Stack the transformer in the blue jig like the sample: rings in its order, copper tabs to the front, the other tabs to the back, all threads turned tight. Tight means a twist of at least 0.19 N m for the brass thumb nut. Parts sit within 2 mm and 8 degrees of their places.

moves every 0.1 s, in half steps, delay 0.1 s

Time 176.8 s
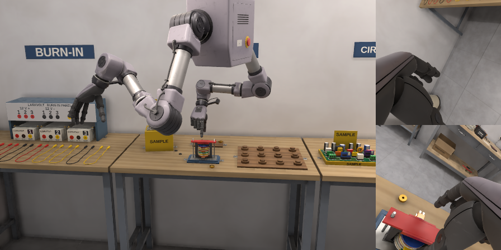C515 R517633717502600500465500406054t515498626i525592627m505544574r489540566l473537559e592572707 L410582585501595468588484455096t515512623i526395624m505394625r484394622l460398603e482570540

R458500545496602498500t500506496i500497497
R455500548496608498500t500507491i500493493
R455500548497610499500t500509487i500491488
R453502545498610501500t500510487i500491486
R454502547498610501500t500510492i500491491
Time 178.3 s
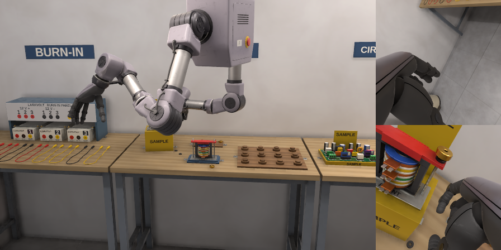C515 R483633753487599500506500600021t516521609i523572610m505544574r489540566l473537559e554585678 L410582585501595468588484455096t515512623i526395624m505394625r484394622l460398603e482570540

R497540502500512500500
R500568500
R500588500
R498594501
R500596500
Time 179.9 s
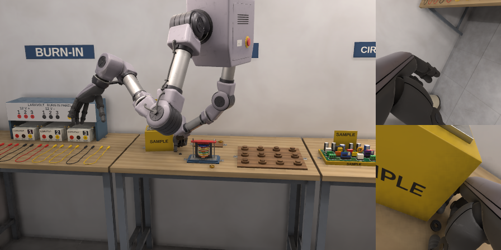C515 R482672754488599502514500599019t516523609i523570610m505544574r489540566l473537559e542585687 L410582585501595468588484455096t515512623i526395624m505394625r484394622l460398603e482570540

Ri500495500
Ri500495500
Rt500502500i500495500
Rt500503500i500495500
Rt500504500i500495500
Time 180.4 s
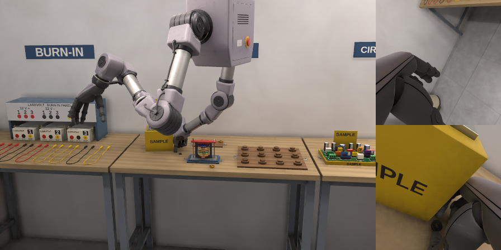C515 R482672754489599502514500599011t516526608i522562610m505544574r489540566l473537559e542584687 L410582585501595468588484455096t515512623i526395624m505394625r484394622l460398603e482570540

Rt500504500i500495500
Rt500504500
Rt500499500i500499500
Rt500502499i500497498m500500499r500500499l500500499
R502498499t501503498i500496497m500500497r500500497l500500497
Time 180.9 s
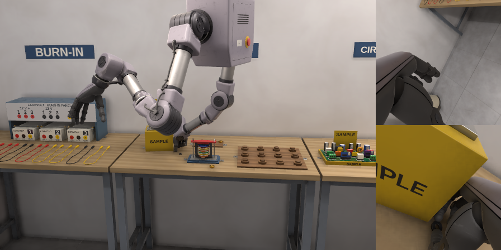C515 R482672754489599502514500599006t516530609i522557610m505544574r489540566l473537559e542584687 L410582585501595468588484455096t515512623i526395624m505394625r484394622l460398603e482570540

R500478500
R500454500t500505499i499495499m500500497r500500497l500500497
R500422500m500500497r500500497l500500498
R500402500m500500497l500500498
R500394500i500495497m500500497r500500497l500501498
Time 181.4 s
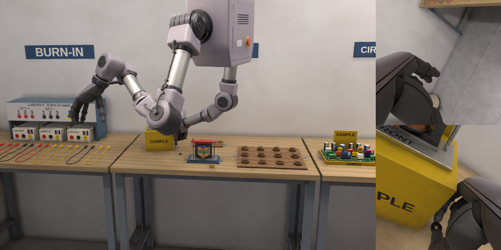C515 R482659754488599502514500599004t515530609i522556611m505544569r489540561l473537555e546585684 L410582585501595468588484455096t515512623i526395624m505394625r484394622l460398603e482570540

R500394500
R500412500t501505498m500500497r500501498l500501498
R501436497500496500500
R507466486500482500500
R519490471500462500500m500501499r500501499l500501499
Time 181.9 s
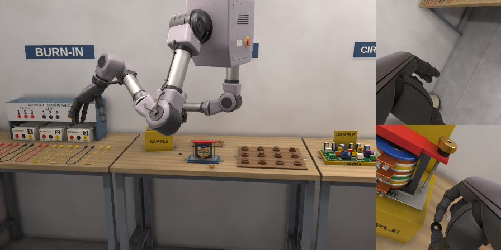C515 R482637754488599502513500599005t515530609i522556610m505544565r488541558l473539553e551585679 L410582585501595468588484455096t515512623i526395624m505394625r484394622l460398603e482570540

R534502449500438500500
R543502434500420500500
R547500426500410500500
R548500423500406500500
R549500422498404501500
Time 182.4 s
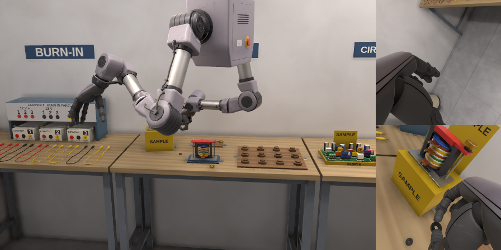C515 R491636739490599495453500588005t515530609i522556610m505545564r488542557l472540552e572582671 L410582585501595468588484455096t515512623i526395624m505394625r484394622l460398603e482570540

R548500420498404501500
R542500429498412501500
R534500439497426502500
R524502460496452501500
R513506480497474499500
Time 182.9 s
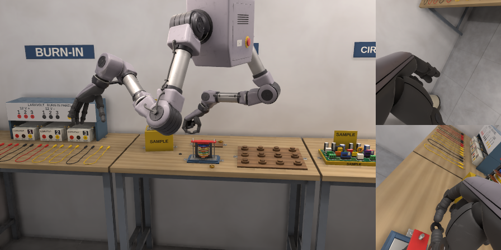C515 R504636719497599490403500525005t515530609i522556610m505545564r488542557l472540552e595574676 L410582585501595468588484455096t515512623i526395624m505394625r484394622l460398603e482570540

R504520492
R503528498
R502520499
hold
hold
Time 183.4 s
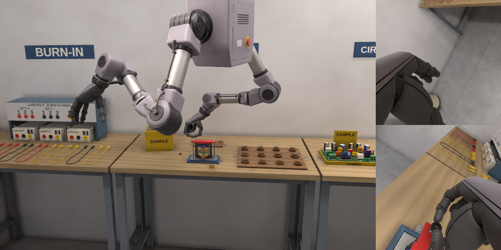C515 R506640717499599488401500514005t515530609i522556610m505545564r488542557l472540552e596574678 L410582585501595468588484455096t515512623i526395624m505394625r484394622l460398603e482570540

hold
R498500501497498499500
hold
R498500501494500499500
R497500499492500498500
R498502501
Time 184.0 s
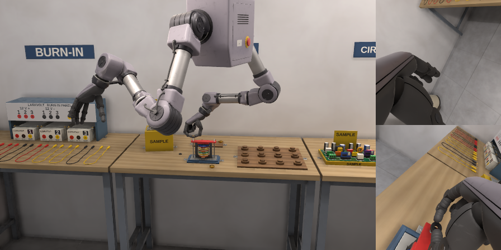C515 R505640717499599486401501513005t515530609i522556610m505545564r488542557l472540552e596574680 L410582585501595468588484455096t515512623i526395624m505394625r484394622l460398603e482570540

R498506501
R499510498
R500510500
R502510499
R500510500
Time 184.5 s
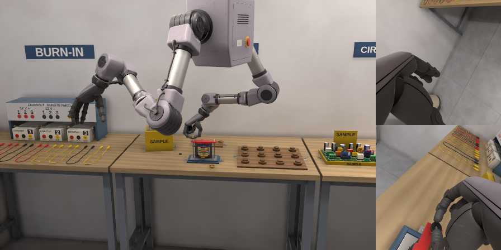C515 R505642717500599483401502513005t515530609i522555610m505545564r488542557l472540552e595574681 L410582585501595468588484455096t515512623i526395624m505394625r484394622l460398603e482570540

R500510500
R500510500
R500508500
hold
hold
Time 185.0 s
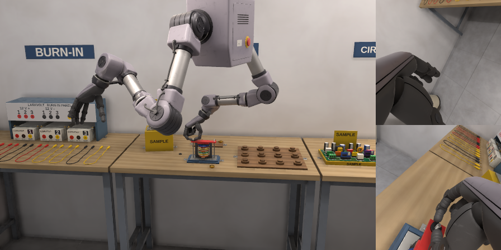C515 R505645716500599483401502513005t515530609i522555610m505545564r488542557l472540552e594575680 L410582585501595468588484455096t515512623i526395624m505394625r484394622l460398603e482570540

hold
Rt501503499i500498499
Rt501500500i500499500
R500500500500498500500t500499500i500501500
hold
R498500501500498500500t499498500i500502500
R498496501t500497500i501507500m500499504r500499504l500499503
R500478500t500494500i501510499m500499507r500499505l500499505
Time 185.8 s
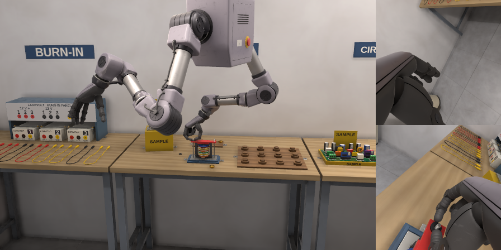C515 R505645716500599483401502512006t515529609i522556610m505545564r488542557l472540552e594575681 L410582585501595468588484455096t515512623i526395624m505394625r484394622l460398603e482570540

R500464500t500492501i501511500m500499507r500499506
R496470505500496500500t500492501i501510500m500500505r500499505l500499504
R488486515503490501500t500495500m500500503l500499503
R469510540508474502500t500499499
R449534565513458501500t500501499r500500501
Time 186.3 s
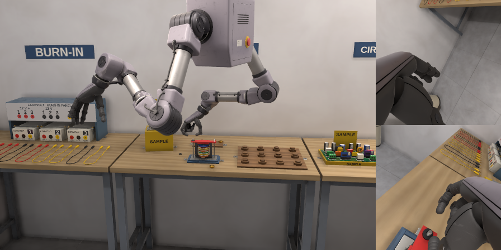C515 R504639718500599484400502508023t515519610i523571610m505543573r489540565l473538558e595574684 L410582585501595468588484455096t515512623i526395624m505394625r484394622l460398603e482570540

R436560581517450503500t500502499
R433586584518448505500
R451594561512462504500
R473592535509476503500
R492576513506488501500
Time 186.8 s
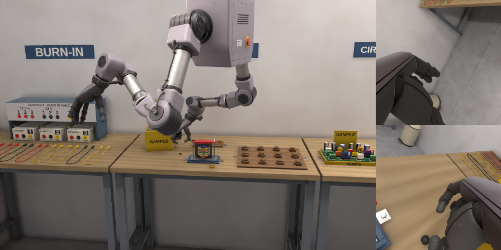C515 R488657738501600498406500467022t515521608i523572610m505543574r489540566l473538559e570582702 L410582585501595468588484455096t515512623i526395624m505394625r484394622l460398603e482570540

R499556503
R501526502
R502510499
hold
R502500499
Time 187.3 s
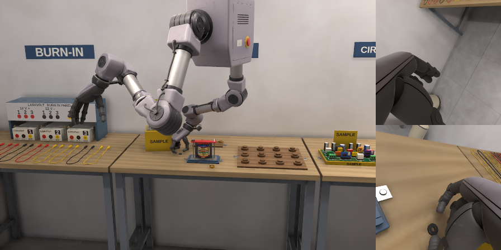C515 R487669740500600500407500462022t515521608i523572610m505543574r489540566l473538559e561582704 L410582585501595468588484455096t515512623i526395624m505394625r484394622l460398603e482570540

R500500500t500501500i500498499
R501510502t500504500i499495499
R502518503
R501514502t500503500i499495500
R498506501t500502500i500496500
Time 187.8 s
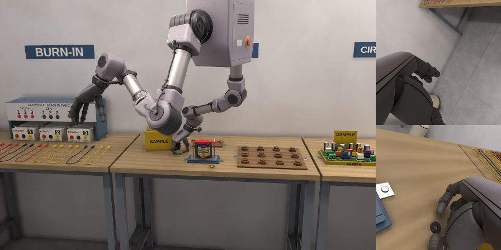C515 R488672740501600500407500462017t515524608i523568609m505543574r489540566l473538559e559582704 L410582585501595468588484455096t515512623i526395624m505394625r484394622l460398603e482570540

R500502500i500496500
Rt500502500i500496500
Rt500503500i500496500
Rt500503500i500496500
Rt500504500i500496500
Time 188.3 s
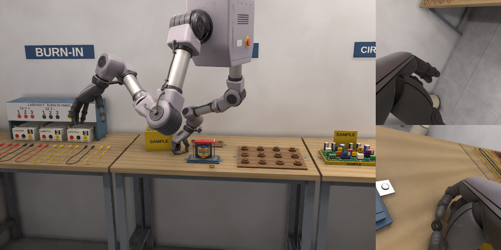C515 R488672740500600500407500462010t516527608i522562609m505543574r489540566l473538559e559582705 L410582585501595468588484455096t515512623i526395624m505394625r484394622l460398603e482570540

Ri500496500
Rt500504500i500496500
hold
Rt500501499i500499499
R500498500t501503499i500497498m500500497r500500497l500500498
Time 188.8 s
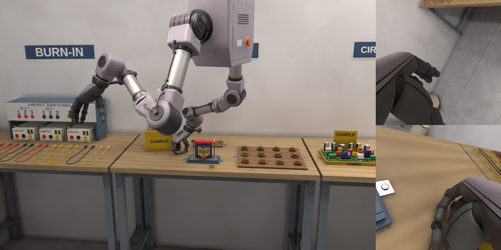C515 R487672740500600500407500462004t515531608i522557610m505543574r489540566l473538559e559582705 L410582585501595468588484455096t515512623i526395624m505394625r484394622l460398603e482570540

R500478500
R500452500t501504499i500496499m500500497r500500497l500500497
R501424502m500500497r500500497
R501402502t501505498i500495498m500500497r500500497l500500498
R500394500498500501500m500500497r500500497l500500498
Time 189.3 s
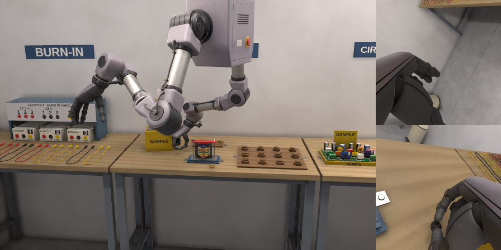C515 R487662740500600500407500462004t515531608i522557610m505544570r489540562l473538556e565582704 L410582585501595468588484455096t515512623i526395624m505394625r484394622l460398603e482570540

R505398497m500500497r500501497l500500498
R525414486
R548438471m500501498l500501499
R577466454m500501498r500501499l500501499
R599490440
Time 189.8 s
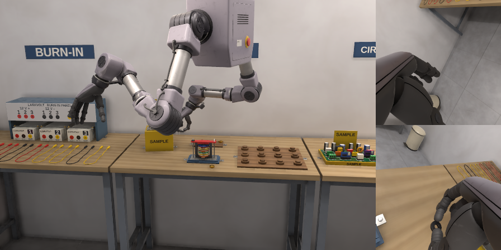C515 R491638738500600500407500462004t515531608i522557610m505544566r488541558l473538554e582577707 L410582585501595468588484455096t515512623i526395624m505394625r484394622l460398603e482570540

R609502436
R610502435l500501499
R609500436500500500500
R601502439
R573504454
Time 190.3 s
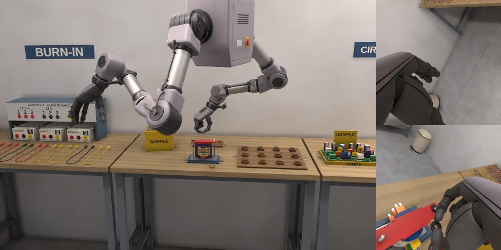C515 R518636722500600500407500462005t515531608i522557610m505545564r488542557l472539552e613558703 L410582585501595468588484455096t515512623i526395624m505394625r484394622l460398603e482570540

R545506473
R520518487
R507528496
R499520498
hold
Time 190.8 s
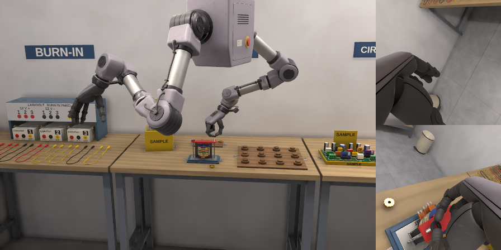C515 R533639713500600500407500462005t515531608i522557610m505545564r488542557l472539552e620552698 L410582585501595468588484455096t515512623i526395624m505394625r484394622l460398603e482570540

hold
hold
hold
R500502500498500497500
R500502500496500493500
R497506499
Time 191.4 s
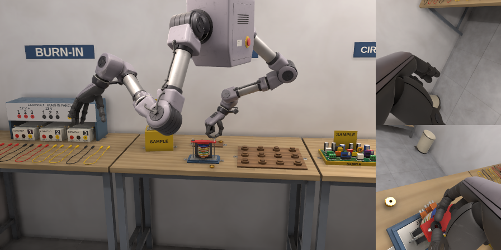C515 R533640713502600499407501462005t515531608i522557610m505545564r488542557l472539552e619553697 L410582585501595468588484455096t515512623i526395624m505394625r484394622l460398603e482570540

R498508501
R500510500
R500510500
R499510498
R500510500
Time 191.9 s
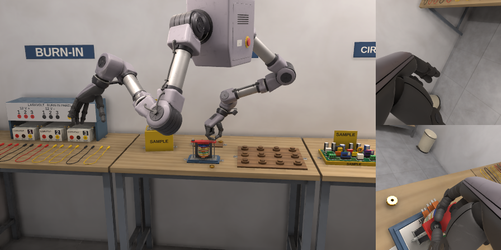C515 R533643713503600498407502462005t515531608i522557610m505545564r488542557l472539552e618555696 L410582585501595468588484455096t515512623i526395624m505394625r484394622l460398603e482570540

R500508500
R500508500
hold
R500502500
hold
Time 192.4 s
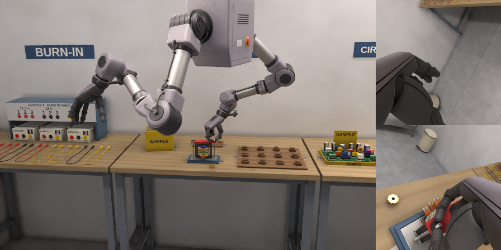C515 R533645712503600498407502462005t515531608i522557610m505545564r488542557l472539552e617556695 L410582585501595468588484455096t515512623i526395624m505394625r484394622l460398603e482570540

hold
Rt501504499i500496498
Rt500501500i500499500
R500500500500498500500t500499500i500501500
hold
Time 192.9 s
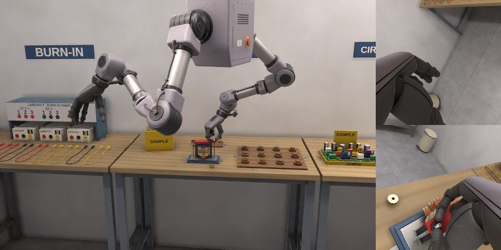C515 R533645712503600498407502462005t515531609i522557610m505545564r488542557l472539552e617556695 L410582585501595468588484455096t515512623i526395624m505394625r484394622l460398603e482570540

Rt500498500i500502500
R500496500t500496500i500506500m500499504r500499503l500499503
R500476500t500493501i501509500m500499507r500499505l500499505
R500456500t500495500i501508500m500499507r500498506l500498505
R500452500t500498500m500500505r500499505l500499504
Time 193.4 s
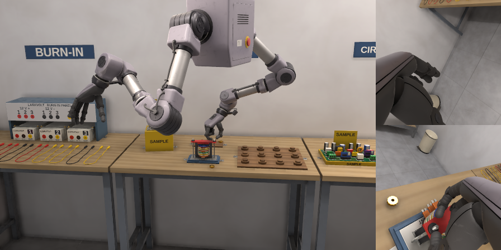C515 R533641712503600498408502462014t515525609i522565610m505543570r489541561l473538556e618555696 L410582585501595468588484455096t515512623i526395624m505394625r484394622l460398603e482570540

R500462500t500501499m500500503
R500480500498498501500m500500502r500500502l500500502
R500494500
hold
hold
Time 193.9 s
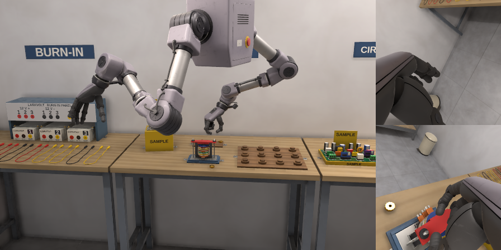C515 R533634713502600498408501461015t515525608i523568610m505543574r489540566l473538559e621549703 L410582585501595468588484455096t515512623i526395624m505394625r484394622l460398603e482570540

hold
Rt500498504i500504506m500500505
Rt500488513i501516514m500502521
Rt500474516i502529515m500522542
Rt500470510i502528507m500555543
Rt500476502i502520500m500553527
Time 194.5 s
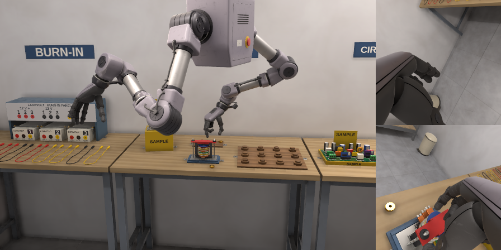C515 R533635712502600498408501461052t515506624i525593626m505554609r489540566l473538560e621549703 L410582585501595468588484455096t515512623i526395624m505394625r484394622l460398603e482570540

Rm500536508
Rt500494499m500517500
hold
hold
R504494517500514500500t500503501i499494501m500499500
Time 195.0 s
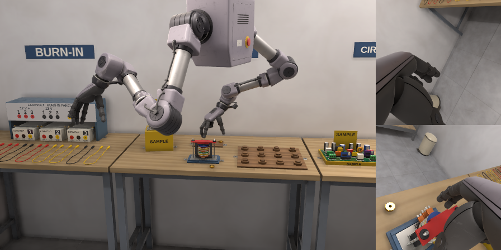C515 R533635712502600498408501461096t515488623i526606624m505606625r489540566l473538560e621549703 L410582585501595468588484455096t515512623i526395624m505394625r484394622l460398603e482570540

R509490535502530499500t500506501i499491501m500494500
R515492562502552499500t500509501i499489501m500491500
R519498583503572501500t500511501i499490501m500490500
R522500591503576501500t500511500i499490500m500490500
R520500585503572501500t500511500i499489500m500489500
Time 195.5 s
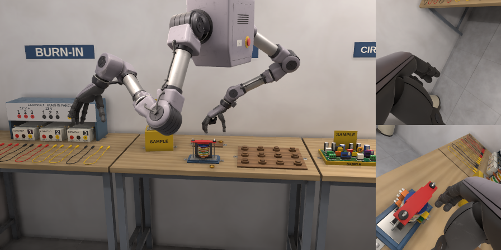C515 R536633728502600497400502504079t515499625i525591626m505595625r489540566l473538560e624541708 L410582585501595468588484455096t515512623i526395624m505394625r484394622l460398603e482570540

R517500580503570501500t500510500i499490500m500489500
R518506582504572502500t500510500i499490500m500489500
R519512588504578502500t500510500i500496500m500489500
R521522594504582499500t500503500i500496500m500495500
R524550609503592498500t500503500m500496500
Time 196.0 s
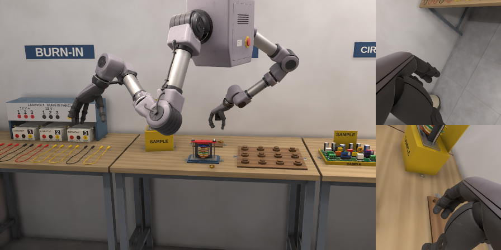C515 R541635751500600498426501567047t515515625i523578626m505578626r489540566l473538560e624541711 L410582585501595468588484455096t515512623i526395624m505394625r484394622l460398603e482570540

R526580619503604498500t500500499
R524598616503602498500t500506499i500496499m500496499r500500498l500500498
R520596599503588498500t500502500i500500499m500500499r500500501l500501500
R514576569503564498500i500501500m500501500r500500501l500500501
R509550539502538499500l500500501
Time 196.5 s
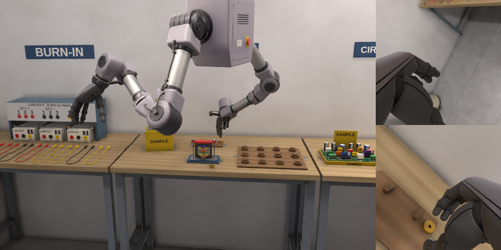C515 R547656780499600499502501600041t515519624i523574625m505575625r489540566l473538559e602566706 L410582585501595468588484455096t515512623i526395624m505394625r484394622l460398603e482570540

R505528518501518497500
hold
hold
R502504499t500501500
R500516500t500504500i500496500m500496500
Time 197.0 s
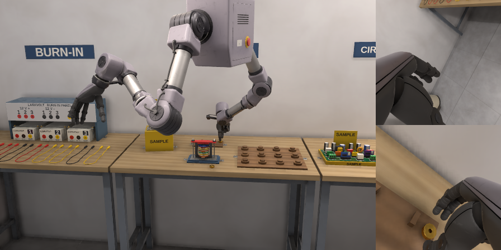C515 R548661784500600500514500599043t515518624i523576625m505576625r489540566l473538560e593572707 L410582585501595468588484455096t515512623i526395624m505394625r484394622l460398603e482570540

R500526500501500502500t500505500i500495500m500495500
R501522497t500505500i500495500m500495500
R502510499t500504500i500495500m500495500
R498504501t500504500i500495500m500495500
Rt500504500i499495500m500495500
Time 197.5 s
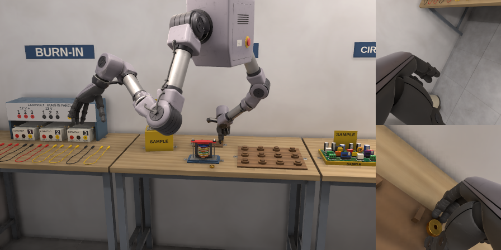C515 R548666783500600500514500599030t515524624i522569625m505569625r489540566l473538560e590574706 L410582585501595468588484455096t515512623i526395624m505394625r484394622l460398603e482570540

Rt500504500i499495500m500495500
Rt500504500i499495500m500495500
Rt500505500i499494500m500495500
Rt499500500i500499500m500495500
Rt500502499i500498499m500499499
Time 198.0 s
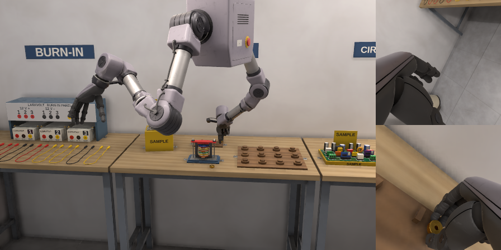C515 R548666783500600500514500599019t515528625i522563626m505562626r489540566l473538560e590574706 L410582585501595468588484455096t515512623i526395624m505394625r484394622l460398603e482570540

Rt501507498i500496499m500498499r500500499l500500499
Rt501511497i500495498m500498498r500500497l500500497
R500496500t501510498m500497499
R500484500r500500497l500500498
R500472500r500500497l500500498
R500478500t501508498i500494499r500500497l500500498
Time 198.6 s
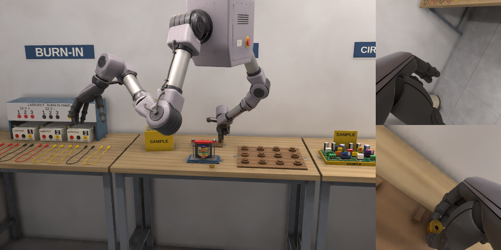C515 R548664783500600500514500599018t515529624i522563625m505562625r489540563l473538557e591573706 L410582585501595468588484455096t515512623i526395624m505394625r484394622l460398603e482570540

R500492500
Rr500501497l500500498
hold
R500498500
R500490500r500501498l500501498e500490500 L500490500e500490500
